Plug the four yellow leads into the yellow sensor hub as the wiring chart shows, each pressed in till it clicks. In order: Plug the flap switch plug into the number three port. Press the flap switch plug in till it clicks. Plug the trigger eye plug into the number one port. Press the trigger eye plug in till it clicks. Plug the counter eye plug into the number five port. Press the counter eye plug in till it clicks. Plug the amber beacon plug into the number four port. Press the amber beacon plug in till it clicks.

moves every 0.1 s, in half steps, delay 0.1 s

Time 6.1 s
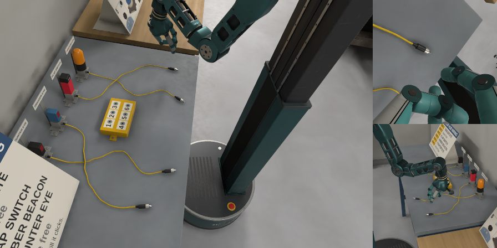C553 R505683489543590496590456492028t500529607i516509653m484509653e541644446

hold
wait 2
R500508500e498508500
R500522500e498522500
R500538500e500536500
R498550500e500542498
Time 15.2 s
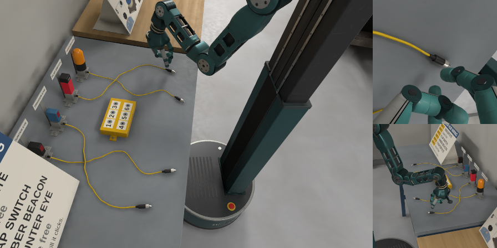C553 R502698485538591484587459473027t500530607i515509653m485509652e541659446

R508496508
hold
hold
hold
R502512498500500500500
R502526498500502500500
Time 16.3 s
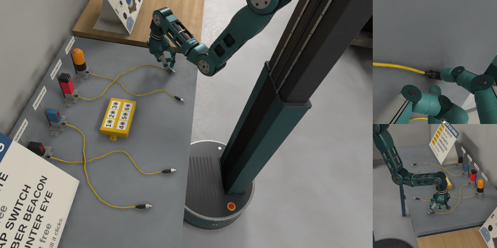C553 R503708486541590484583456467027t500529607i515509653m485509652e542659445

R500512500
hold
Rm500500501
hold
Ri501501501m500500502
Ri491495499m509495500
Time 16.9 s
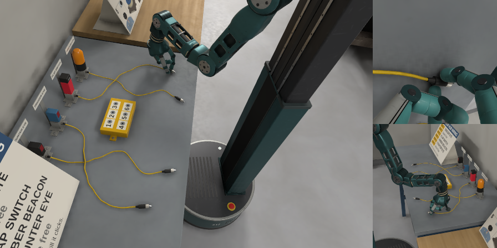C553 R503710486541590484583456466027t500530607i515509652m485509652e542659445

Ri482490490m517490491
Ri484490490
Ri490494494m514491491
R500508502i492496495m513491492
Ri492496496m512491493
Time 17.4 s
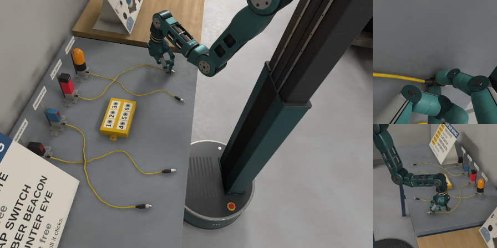C553 R503710486541590484583456467021t500530607i509505650m487508652e542659445

Rt500500499i493497496m511490493
Rt500500498i493497496m511490493
Ri493497497m510490494
Ri494498497m510489494
Rt500500501i494498498m509489494
Ri494498497m509489494
Ri495498498m508488495
Rt500500501i495499498m508488494
R500500502i495499498m507488494
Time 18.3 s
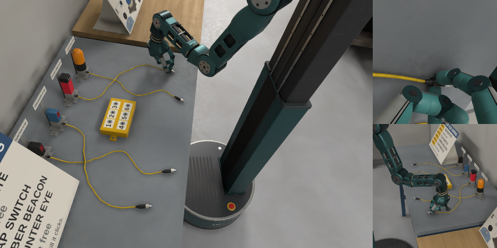C553 R503710486541590484584456467021t500529606i510506651m487508652e542659445

R500496502t500500499i496499499m507487495
R500494500t500500498i494499498m507487494
Ri493498497m507487495
Ri492497496m506488495
Ri494496498m508495498
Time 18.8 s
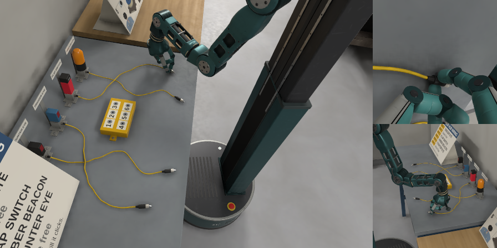C553 R503709486541590484584456467021t500530605i512507652m489506651e542659445

Rt500500501i491495500m509495500
Rt500500502
Ri491495500m509495500
Ri487492496m512493497
Rm513492495
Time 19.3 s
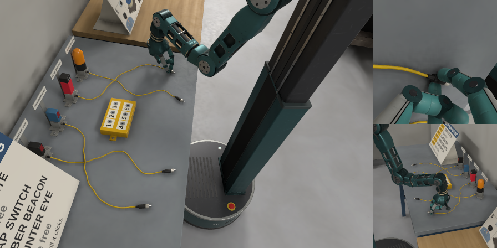C553 R503708486541590484584457466021t500530607i512507656m489507656e542659445

Rt500500499i487492494
hold
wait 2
R502498500
R502490500
R502490500
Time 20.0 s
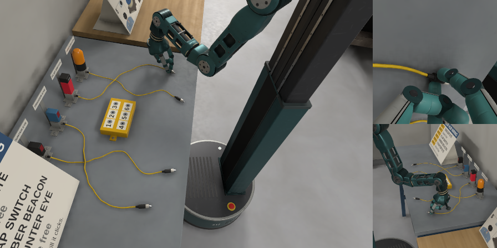C553 R503708486541590484584456467018t500530606i510506657m490506656e542659445

hold
Rt500500501i491495496m509495496
hold
Rt500500499i506503500m494503500
Ri509505500m491505500
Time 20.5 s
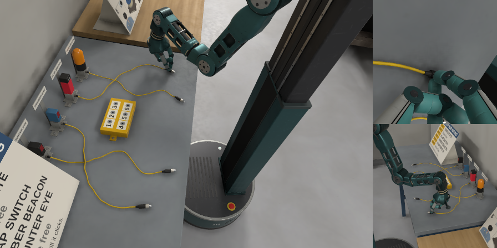C553 R503706486541590484584456466013t500530606i506504656m494503655e542659445

Ri509505500m491505500
Ri509505500m492505500
Ri504502498m497502498
Rt500500501i501500497
Rt500500502m500500498
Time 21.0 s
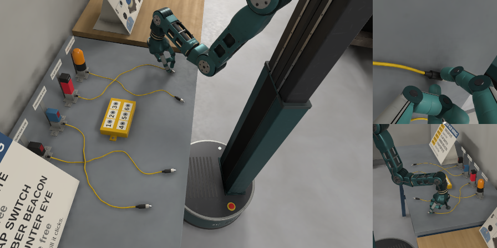C553 R503707486541590484584456467027t500530605i516509654m485509654e542659445

hold
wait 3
R498504500
R498508500500502500500
R498514502
R498516502498502500500
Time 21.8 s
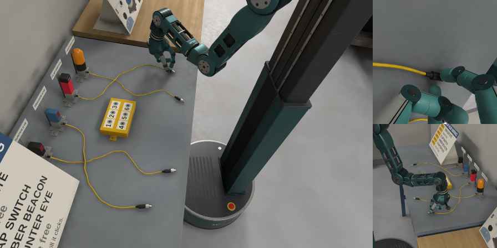C553 R503708486541590484583456466027t500530607i515509652m485509652e542659445

R498514500
R500508500
R500506500
Ri500500501
Rm500500501
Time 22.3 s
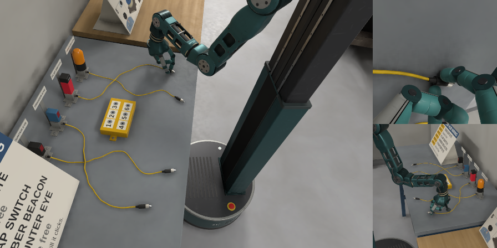C553 R503710486541590483583456466027t500530607i515509652m485509652e542659446

Ri501500502
hold
R500506500502500500500i501501502m500500501
R500506498504500500500
hold
Ri501500499m500500499
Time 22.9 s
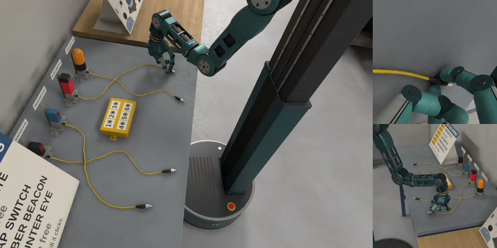C553 R502710486541590485583456465027t500530607i515509653m485509653e542659445

R500506500i501501498
Ri502501498
Ri491495498
Ri482490489
Ri482490489
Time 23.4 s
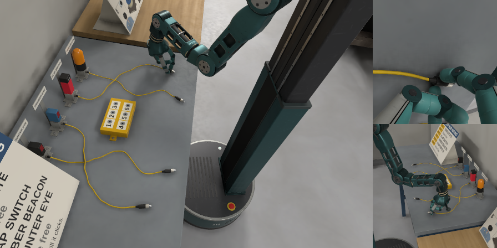C553 R503710486541590484583456465023t500530607i509505650m484509652e542659445

Ri483490487m512493497
Ri484491487m517490492
Ri484491487
Rt500500499i484491486
Rt500500498
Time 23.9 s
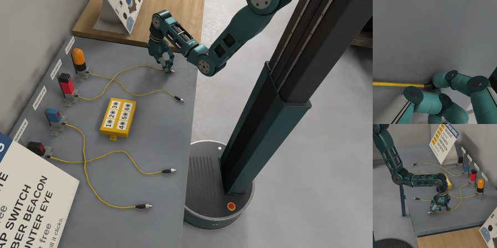C553 R502710486541590484583457465021t500530606i505503647m483510653e542659445

hold
hold
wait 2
Rt500500502i511506502m503498500
Ri509505500m505497499
Ri509505499m506496498
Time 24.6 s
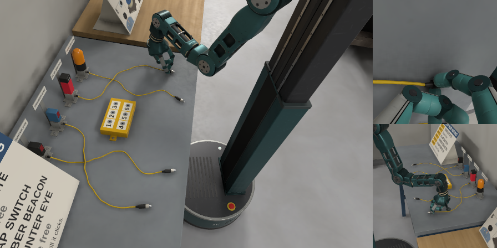C553 R502710486541590484583456465023t500530606i509505647m483510653e542659445

Ri511506501m506496498
Rt500500498i505503502
Ri502501503m505497498
Rm503498498
Rm502499499
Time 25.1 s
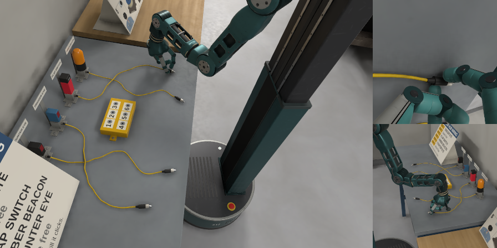C553 R502710486541590484583456465027t500530605i518510649m487507651e542659445

Ri499499500m499501501
Rt500500501m496502502
Rt500500502m493504504
Rm491505505
Rm489506505
R502500496m488507505
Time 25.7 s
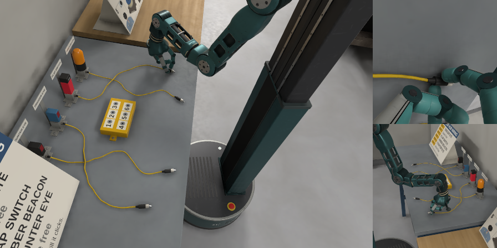C553 R502710486540590484583457465027t500530606i517510649m486508652e542659445

R502498494
R500498492m494503502
R498498492m504498498
R498504494i499499501m508495496
R498508498i499499502m508495496
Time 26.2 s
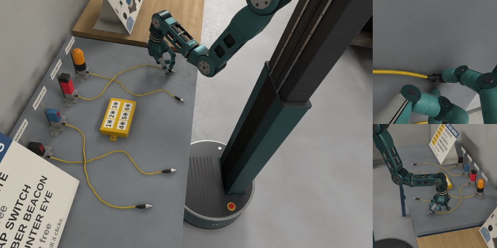C553 R502709485541590485583457465034t500530607i517510649m478513655e542660444

Rm506497498
Ri497499503m509495497
Ri498499502m511493496
Ri499500501m513492495
R500506502i500500499m510494496
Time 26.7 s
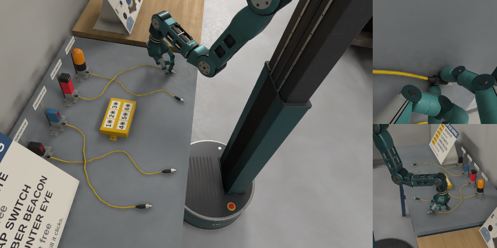C553 R502710485541590484583456465027t500530607i516509653m485508652e542659444

R500506500498500502500i500500498m501499500
R500506502496500502500i500500498m494503503
R500506502i499500498m487507505
Ri498499498m483510506
Ri498499499m482511506
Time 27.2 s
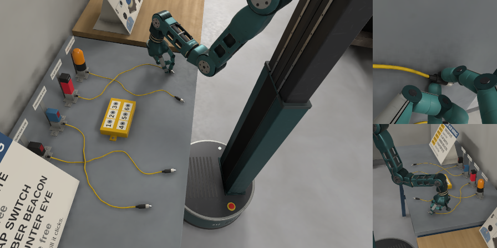C553 R502710485540590483583457466024t500530607i516509651m489507651e542659445

Rt500500499i499500501m481511506
R502506496498500500500t500500498m485509505
R502506498496500502500m493504503
R502506500494500502500i500500501m502499501
R502506500494500502500i501500501m503498500
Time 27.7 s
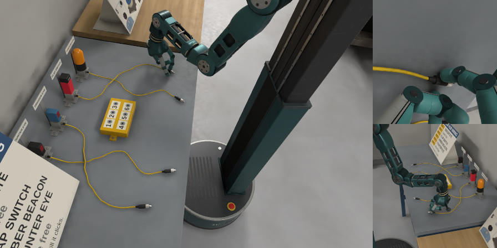C553 R502710485539590481584457466037t500530605i515509651m472516656e542659446

Rt500500501i501501502m502499500
Rt500500502i502501503m500500501
Ri503502503
R500506498500500500500i504502504
R500506496504500498500i505503503
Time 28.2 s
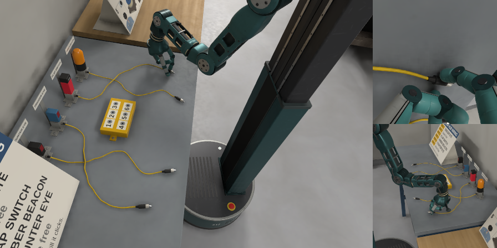C553 R502710485539590480584456467035t500530607i515509652m473515658e542659446

R502506496508500496500i505503503
Ri506503502
Ri504502500
Ri500500498
Ri497498498
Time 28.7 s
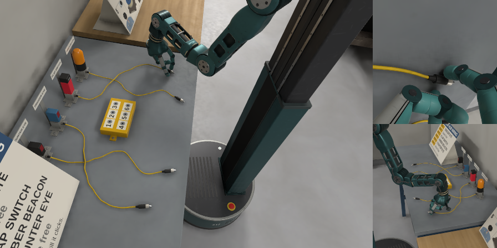C553 R502710485540590482583456466039t500530607i520512653m474515657e542659445

Ri496498499
R502506500498500502500i497498499
R504506500494500504500
hold
R502506500
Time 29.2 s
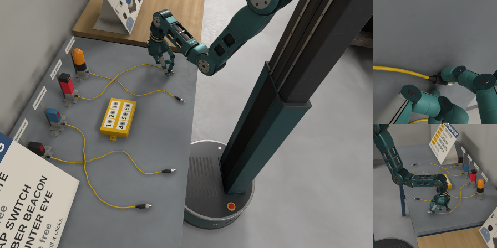C553 R502710485538590479584457467036t500530607i516509652m474515657e542659446

Ri499500500m500500501
hold
Ri491495500m501499497
Ri482490489m515491497
Ri487493493
Ri503502502
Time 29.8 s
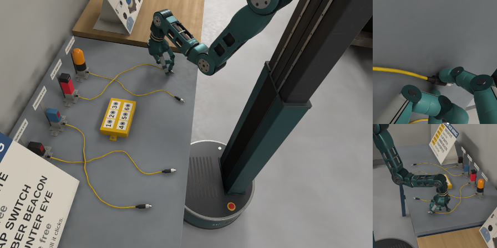C553 R502710485539590480584457467030t500530607i511506651m477513656e542659446

Ri492495495m509495498
Ri484491487
Ri483490487
Ri484491486
Ri486492484
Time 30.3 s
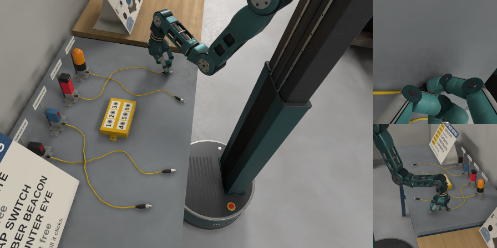C553 R502709485539590479584456467023t500530607i494497639m480512657e542659446

Ri488493484
Rt500500499i492495488
Rt500499499i493496488
hold
Ri494496489
R500508502502500500500t500500502i494496488
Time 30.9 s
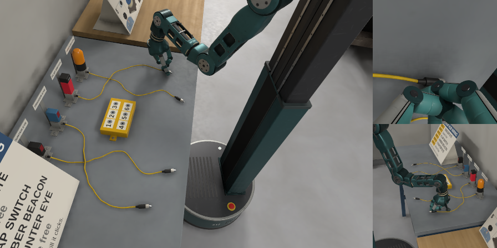C553 R502709485539590479584456467028t500530603i486492625m481511657e542659446

Ri494496488
Rt500500503i494496488
Rt500500503i494496487
R500506504
R498498504i494496487
R498486502t500499503
R492466500504496500500t500498502i493496486m505497498
R486454498506490498500
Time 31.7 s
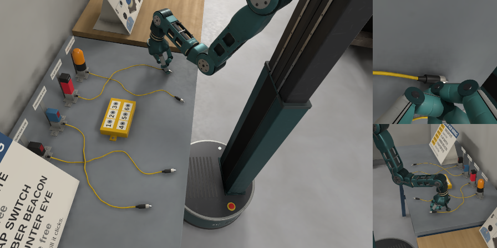C553 R502707485539590480584456467024t500531602i487492622m487507655e541659446

R484456498508488498500t500499503i494496486
R486468496506490498500
R492484498t500499505i494496486
Rt500499506
Ri494497486
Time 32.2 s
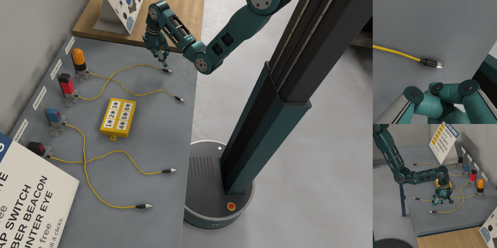C553 R499699485541590487586457472023t500531601i486492619m489507654e539658446

R500500500502500500500
hold
Rt500498504
Rt500498504i499500505m494503500
Ri506503511m495503499
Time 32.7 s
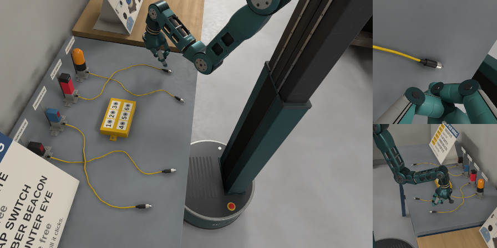C553 R499699485541590488586457471023t500531600i487492620m489507654e539658446

Ri513507515m496502499
Ri514508515
Rt500500502i515509513
Rt500500502i512507510
Ri510505509
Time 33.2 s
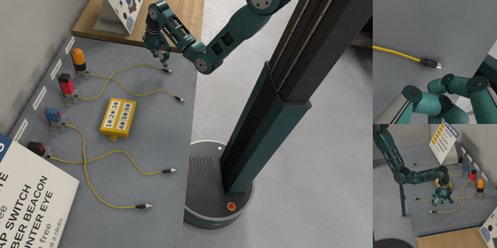C553 R499699485541590488586457471017t500529605i503502640m484509653e539658446

Ri507504507
Ri505503506
Rt500500498i506503505
hold
hold
